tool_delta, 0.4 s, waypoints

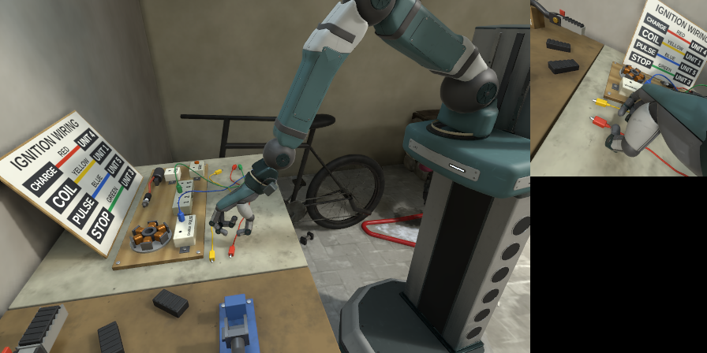R -103 476 582, -4 96 -27, -99 0 15, 11, tips 17 29 106, 18 65 108, 6 44 74. Base. Camera 1327, -2 47 88, 100 5 0

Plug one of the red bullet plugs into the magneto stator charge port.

R515499529501500496499t500500500i500500500m500500500 B500500500
